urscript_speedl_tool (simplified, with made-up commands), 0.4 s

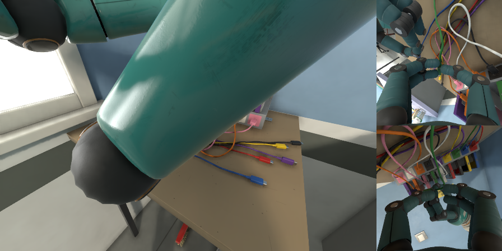R 17 142 304, 31 23 92, -86 -35 38, 13, tips 0 -16 129, 12 15 130, -12 15 130. L 57 143 331, 22 89 -39, 6 39 92, 1, tips 0 11 130, 12 -7 130, -12 -8 131. Base. Head 29 32. Camera 252, 0 53 85, 100 0 0

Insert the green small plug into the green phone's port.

right: speedl(in_tool([-0.034, -0.079, -0.042, 0.63, 0.32, 0.59]), a=5)
right: rq_move(227)
right: set_thumb([0.000, 0.000, 0.000])
right: set_index([0.000, 0.000, 0.000])
right: set_middle([0.000, 0.000, 0.000])
left: speedl(in_tool([0.000, 0.000, 0.000, 0.00, 0.00, 0.00]), a=5)
left: rq_move(255)
left: set_thumb([0.000, 0.000, 0.000])
left: set_index([0.000, 0.000, 0.000])
left: set_middle([0.000, 0.000, 0.000])
set_base([0.000, 0.000, 0.000])
set_head([0.00, 0.00])
